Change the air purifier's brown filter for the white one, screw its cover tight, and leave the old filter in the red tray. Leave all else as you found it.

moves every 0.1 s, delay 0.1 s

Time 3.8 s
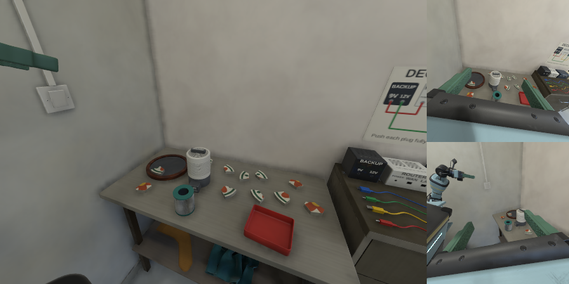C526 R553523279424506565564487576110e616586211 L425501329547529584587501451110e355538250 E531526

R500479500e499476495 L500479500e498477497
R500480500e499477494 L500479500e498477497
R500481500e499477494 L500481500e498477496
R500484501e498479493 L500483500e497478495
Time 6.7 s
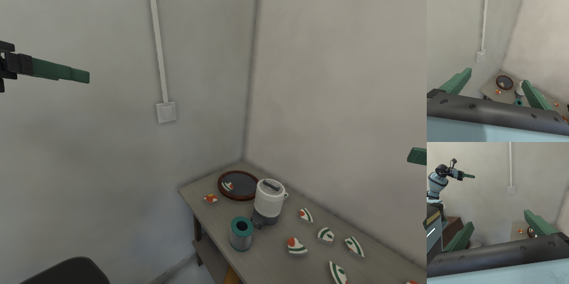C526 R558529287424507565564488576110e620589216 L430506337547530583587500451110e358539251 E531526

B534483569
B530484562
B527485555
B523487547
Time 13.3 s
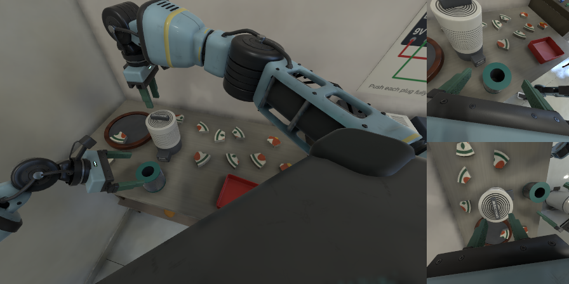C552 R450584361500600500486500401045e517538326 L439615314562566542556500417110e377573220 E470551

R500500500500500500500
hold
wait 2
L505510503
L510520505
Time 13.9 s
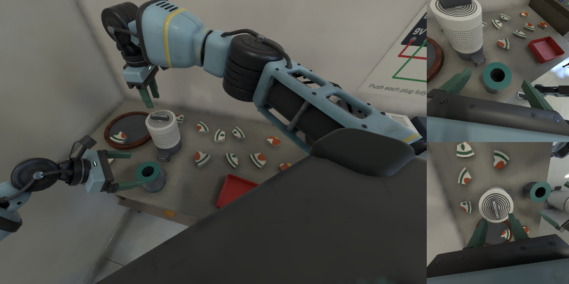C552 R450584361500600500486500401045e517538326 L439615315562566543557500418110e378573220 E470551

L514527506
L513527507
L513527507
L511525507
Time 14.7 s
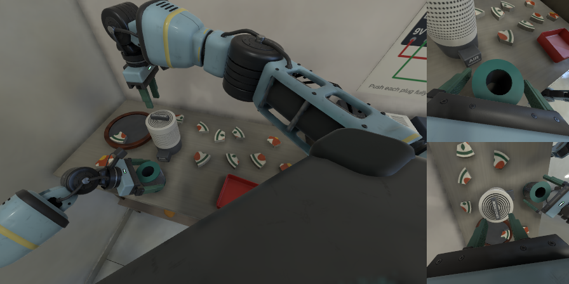C552 R450584361500600500486500401045e517538326 L449636320562566542557500418110e387584227 E470551

L500500500
L500500499500500500460
L500500500500500500460
L500500500500500500460
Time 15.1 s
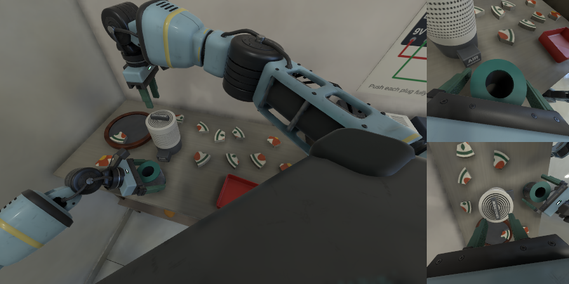C552 R450584361500600500486500401045e517538326 L449636320562566543557500418102e387584227 E470551

L500500500500500500460
L500500500500500500460
L500500500500500500490
L500500500500500500490
L500500500500500500490
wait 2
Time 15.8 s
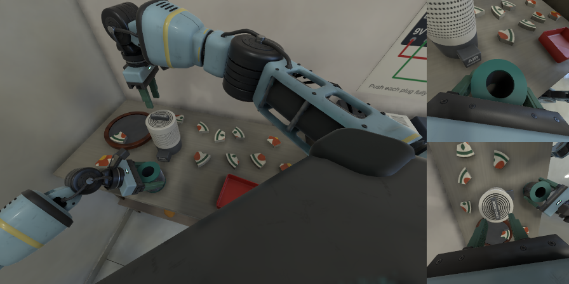C552 R450584361500600500486500401045e517538326 L449636320562566543557500418082e387584227 E470551

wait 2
L503490500
L507482500500498500500
L518484502500494500500
L531492502500490500500
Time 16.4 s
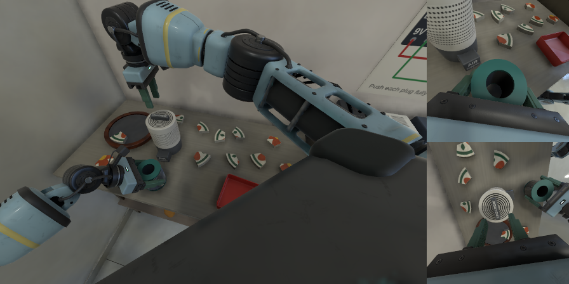C552 R450584361500600500486500401045e517538326 L452631321560566545560500420082e386581228 E470551

L541497502500487500500
L545498502501486500500
L546499502501485500500
L545500502500485500500
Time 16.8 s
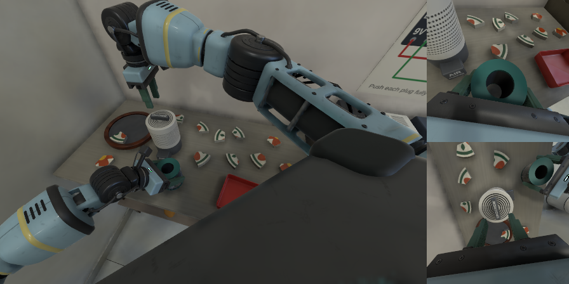C552 R450584361500600500486500401045e517538326 L471630321550566556574500433082e393588233 E470551

L535504502500488499500
L520510502501493499500
L507511501501496500500
L502506500
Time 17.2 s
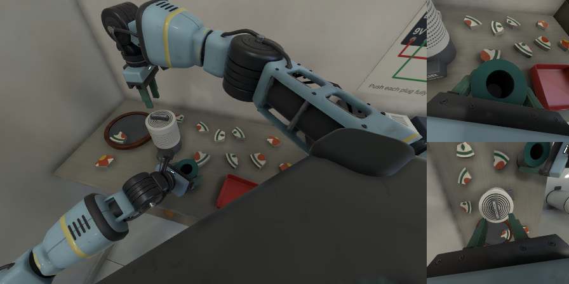C552 R450584361500600500486500401045e517538326 L481634322543566562582500443082e403597234 E470551

hold
hold
hold
L500502499
L500505500
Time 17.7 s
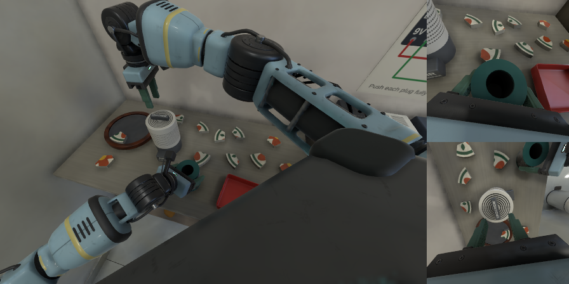C552 R450584361500600500486500401045e517538326 L482634322543566562582500443082e403597233 E470551

L499506500e499498501
L500505500e499497501
Le500499500
hold
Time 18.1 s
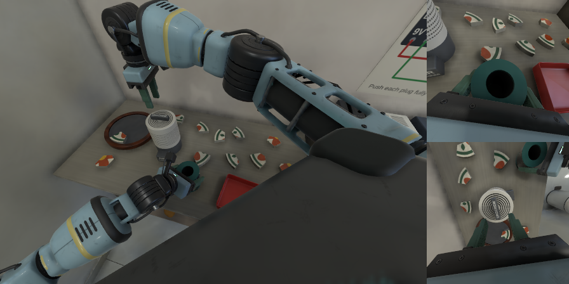C552 R450584362500600500486500401045e517538326 L481636322543566562582500443082e403597234 E470551

R500500500
hold
L500501500500500500528
hold
L500501500
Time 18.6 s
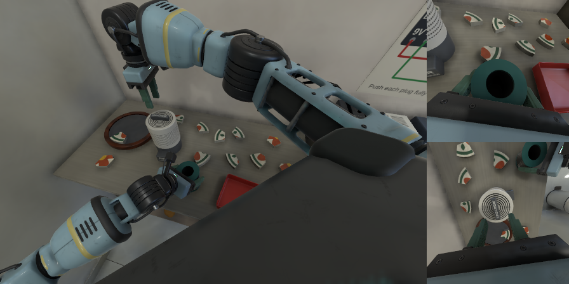C552 R450584362500600500486500401045e517538326 L481637322543566562582500443092e403597234 E470551

hold
L500498499
L498490496
L495481493
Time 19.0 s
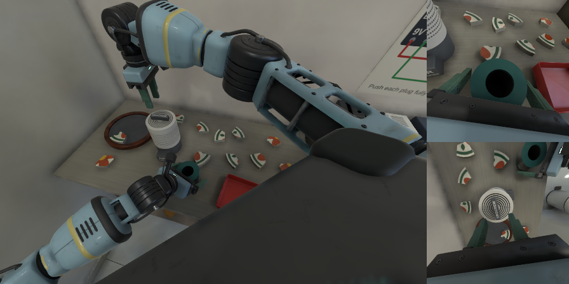C552 R450584362500600500486500401045e517538326 L481636321543566562582500443110e402597233 E470551

L492470490
L490464489500500500470
L487467493499498500500
L483476500499495500500
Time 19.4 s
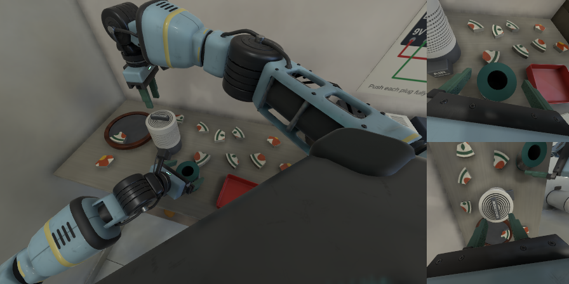C552 R450584362500600500486500401045e517538326 L478623317543566562582500443110e397592232 E470551

L476489511498491501500e493491502
L470499521498487501500e498494504
L465504527497484501500
L464505528497483501500
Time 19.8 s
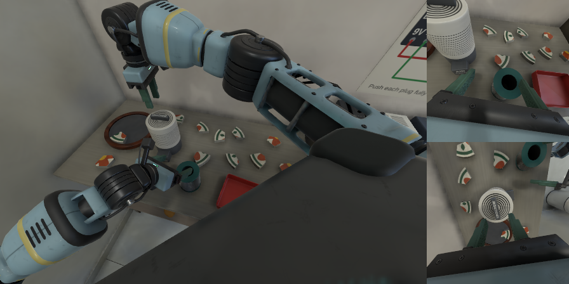C552 R450584362500600500486500401045e517538326 L466619323532568566590499457082e395590233 E470551

L464505528498483501500
L465505526498484501500
L471505521498487501500
L480502515499490501500
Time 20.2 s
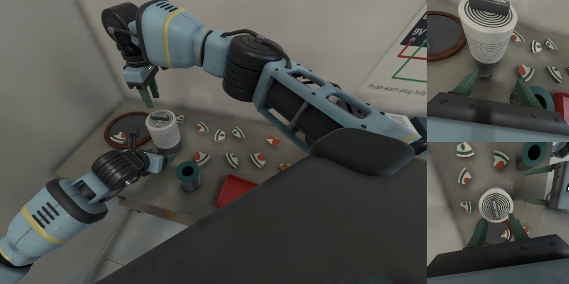C552 R450584362500600500486500401045e517538326 L451622335515571569598499480080e398590236 E470551

L489501508
hold
L500500500500500500500
hold
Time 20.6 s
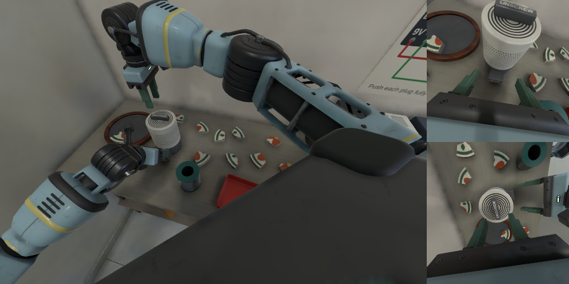C552 R450584362500600500486500401045e517538326 L447622338510572569599500486080e398589237 E470551

hold
R500510501 L501510503
R500520502 L502520507
R501527503500501500500 L502528510e509506504
R501528504 L501529511
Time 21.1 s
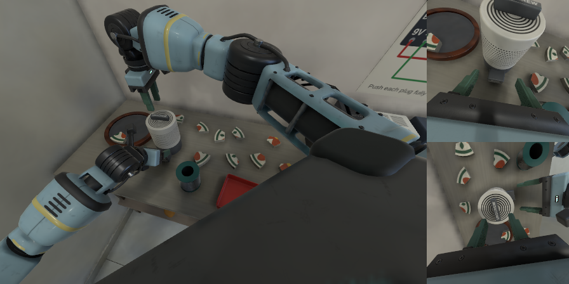C552 R450590362500600500486500401045e517542326 L448628340510572569599500486080e401591238 E470551

R500525502 L501528510
R499520501 L502526508
R500517500 L502523508
R500516500 L501520507
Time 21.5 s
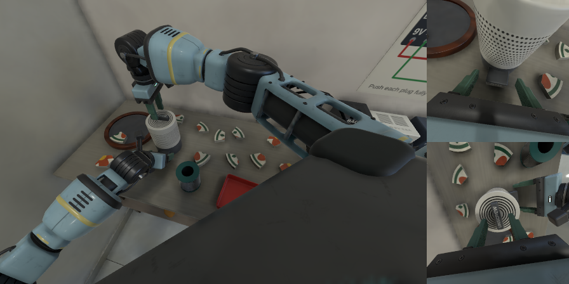C552 R450600363500600500486500401045e517547326 L449640344510572569599500486080e406595240 E470551

R500509500 L500511504
R500503500
L500500500
L500500500500500500460
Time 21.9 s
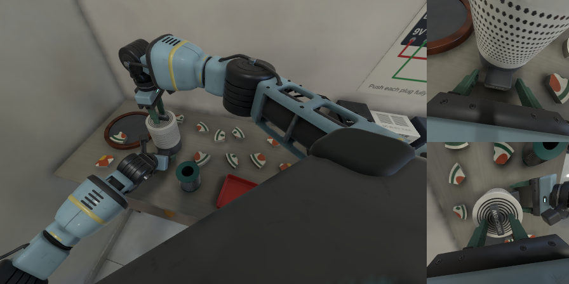C552 R450603363500600500486500401045e517548325 L449644346510572569599500486080e408595240 E470551

L500500500500500500460
L500500500500500500460
L500500500500500500460
L500500500500500500490
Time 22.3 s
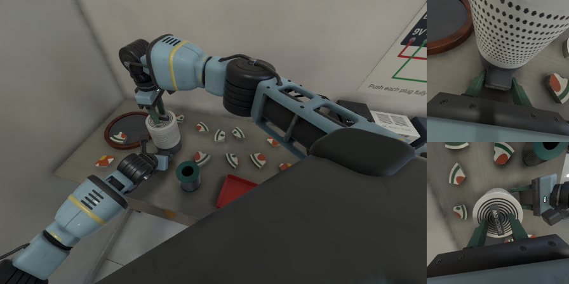C552 R450603363500600500486500401045e517548325 L449644346510572569599500486050e408595240 E470551

L500500500500500500490
L500500500500500500490
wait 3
R500501500
R500501500500500500460
R500501500500500500460
R500501500500500500460
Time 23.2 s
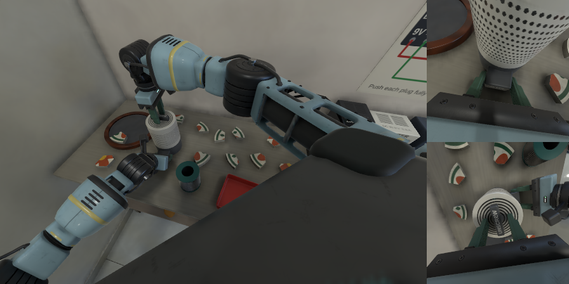C552 R450603363500600500486500401027e517548325 L449644346510572569599500486050e408595240 E470551

hold
R500500500
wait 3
R500500500500494500500
R500500500500487500500
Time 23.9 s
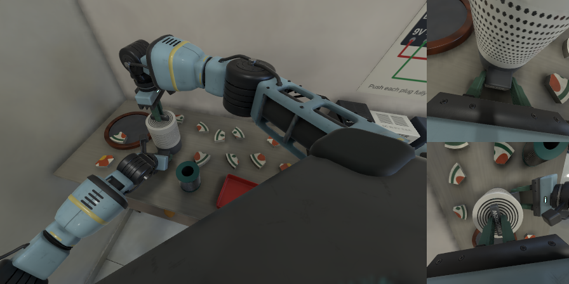C552 R450603363500600500486500401015e517548325 L449644346510572569599500486050e408595240 E470551

R500500500500477500500
R500500500500468500500
R500500500500458500500
R500500500500451500500
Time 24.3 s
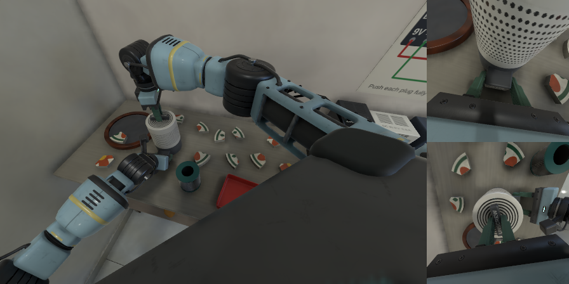C552 R450603363500600500522500402015e517548326 L449644346509572569599500487050e408595240 E470551

R500500501500449500500
R500500501499450500500
R500500501499450500500
R500500500500450500500
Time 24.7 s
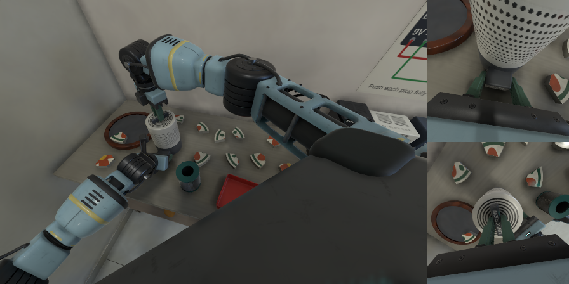C552 R450603363500600500583500444015e517548326 L449644346510572569599500486050e408595241 E470551

R500500500500450500500
R500500501499450500500
R500500501499449500500
R500500500499449500500
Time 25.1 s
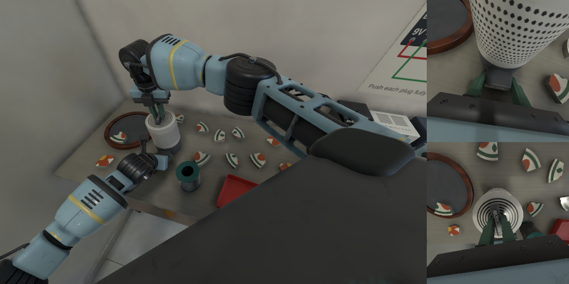C552 R450603363500600500599500515015e517547326 L448644346510572568599500486050e408595241 E470551

R500500500499450500500
R500500500499450500500
R500500500499450500500
R500500500499452500500
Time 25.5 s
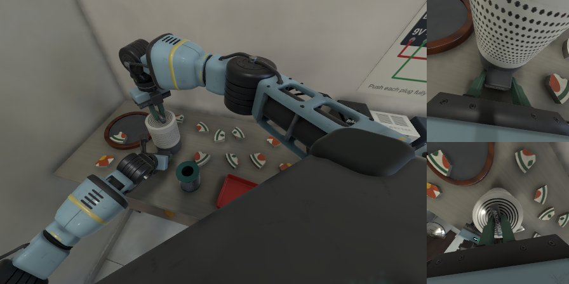C552 R450603363500600501561500579015e518547326 L449644346510572569599500486050e408595240 E470551

R499500500499462500500
R499500500499474500540
R499500500499486499540
R500500500500496499540
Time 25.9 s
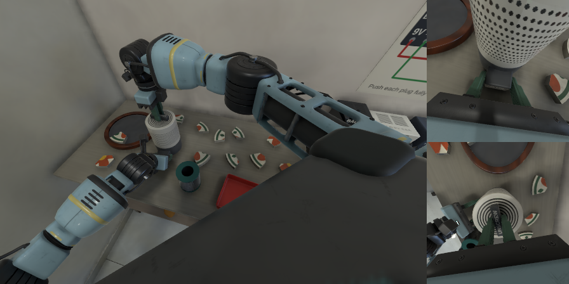C552 R450603363500600500516500599031e517547326 L449644346510572569599500486050e408595240 E470551

R500500499500500500540
R501500500500500500527
hold
hold
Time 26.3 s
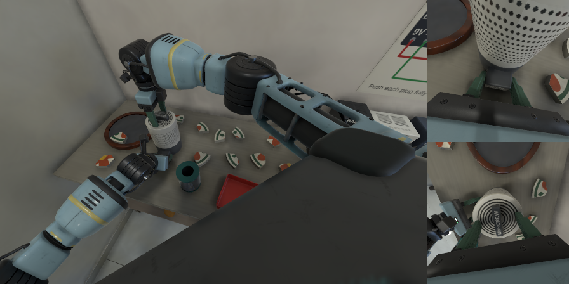C552 R450603363500600500514500599079e517547326 L449644346510572569599500486050e408595240 E470551

hold
R500500500500502500500
R500500500500513500500
R500500500500526500500
R500500500500540500500
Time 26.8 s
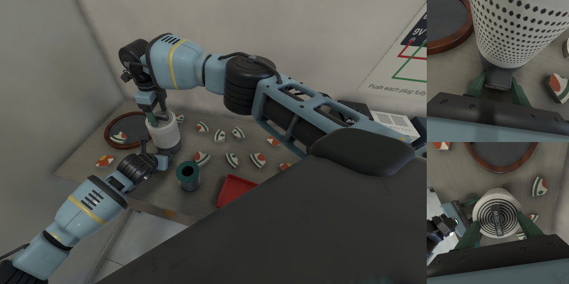C552 R450603363500600500527500596079e517547326 L449644346510572569599500486050e408595240 E470551

R500500500500550500500
R500500500500554500500
R500501500500555500500
R500501500501556500500
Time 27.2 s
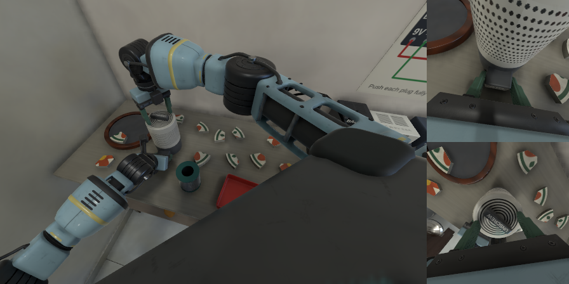C552 R450603363500600500585500553079e517547326 L449644346510572569599500486050e408595240 E470551

R500500500501556500500
R500500500500556500500
R500500500500556500500
R500500500500555499500
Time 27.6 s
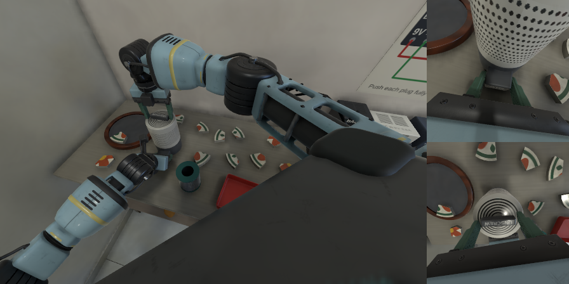C552 R450603363500600500596500472079e518547326 L449644346510572569599500486050e408595240 E470551

R500500500500555500500
R500500500500556500500
R501500500500556500460
R500500500500556500460
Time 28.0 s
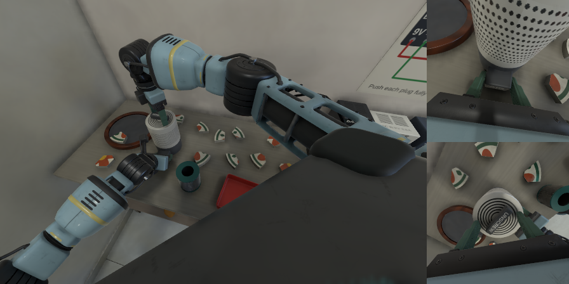C552 R450603363500600500544500410079e517548326 L449644346510572569599500486050e408595240 E470551

R500501500500552500460
R500501500500532500460
R500500500500508500460
R500499500500481500465
